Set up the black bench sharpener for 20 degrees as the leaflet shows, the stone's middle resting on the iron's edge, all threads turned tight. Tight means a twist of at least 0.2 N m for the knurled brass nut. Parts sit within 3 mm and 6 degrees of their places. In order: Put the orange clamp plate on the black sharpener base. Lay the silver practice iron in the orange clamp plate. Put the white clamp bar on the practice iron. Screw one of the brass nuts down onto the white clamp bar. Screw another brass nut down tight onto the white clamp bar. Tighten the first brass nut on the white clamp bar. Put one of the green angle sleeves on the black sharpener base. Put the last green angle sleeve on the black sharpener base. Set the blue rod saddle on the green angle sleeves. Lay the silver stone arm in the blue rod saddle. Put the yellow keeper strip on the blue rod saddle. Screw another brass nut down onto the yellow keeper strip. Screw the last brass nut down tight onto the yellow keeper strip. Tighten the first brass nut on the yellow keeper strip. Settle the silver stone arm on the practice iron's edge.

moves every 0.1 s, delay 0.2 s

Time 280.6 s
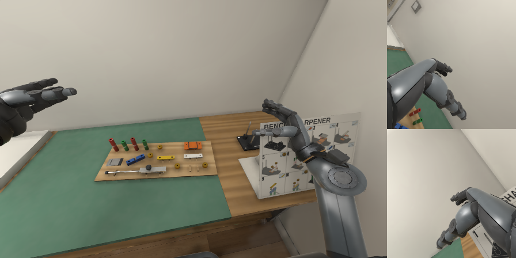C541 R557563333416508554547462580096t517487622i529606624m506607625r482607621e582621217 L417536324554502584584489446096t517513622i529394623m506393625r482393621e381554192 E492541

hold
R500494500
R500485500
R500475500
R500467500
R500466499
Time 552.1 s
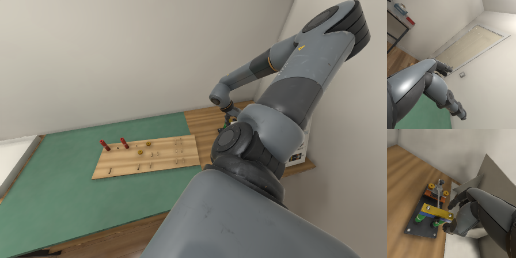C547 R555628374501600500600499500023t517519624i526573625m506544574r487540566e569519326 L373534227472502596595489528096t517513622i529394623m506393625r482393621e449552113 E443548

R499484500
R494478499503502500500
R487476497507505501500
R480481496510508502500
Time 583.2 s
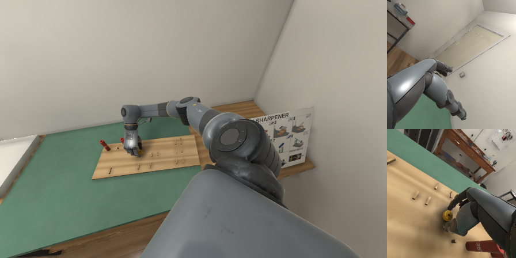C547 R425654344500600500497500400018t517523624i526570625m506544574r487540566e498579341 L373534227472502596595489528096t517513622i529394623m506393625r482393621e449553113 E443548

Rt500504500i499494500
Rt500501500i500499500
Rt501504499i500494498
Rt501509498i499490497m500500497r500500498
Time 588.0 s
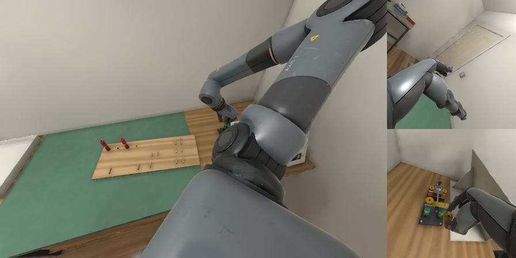C547 R543617371498598519600503494010t516527623i525563625m506545563r486542556e568512321 L373534227472502596595489528096t517513622i529394623m506393625r482393621e449553113 E443548

R517502505493493498500
R510506503496496499500
R504507501
R502505501499499500500
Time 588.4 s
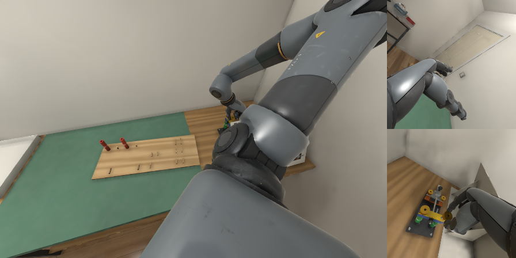C547 R554617374501600503600499507011t518527623i525563625m506545563r486542556e569510319 L373534227472502596595489528096t517513622i529394623m506393625r482393621e449553113 E443548

R501503500t502513497
hold
hold
R500500500
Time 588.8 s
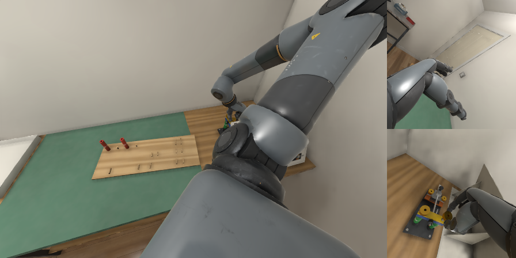C547 R555619374501600501600499509011t518527623i525563625m506545563r486542556e569511320 L373534227472502596595489528096t517513622i529394623m506393625r482393621e449553113 E443548

hold
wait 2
R500502499
R501504499499500501500
R501504499
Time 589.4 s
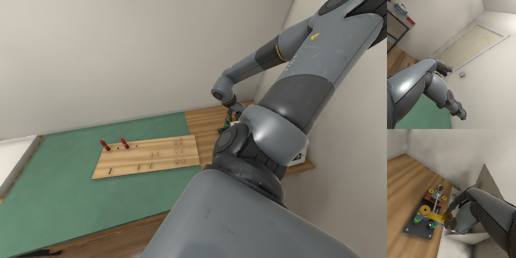C547 R555619374501600501600499509010t517527623i525563625m506545563r486542556e568511320 L373534227472502596595489528096t517513622i529394623m506393625r482393621e449553113 E443548

R501504500
R500505500500501501500
R500505500
R500504500
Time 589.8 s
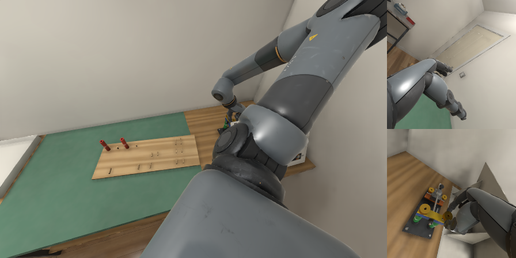C547 R556621374500600500600500509010t517527623i525563625m506545563r486542556e568512321 L373534227472502596595489528096t517513622i529394623m506393625r482393621e449553113 E443548

R500504499
R500504499
R500504500
hold
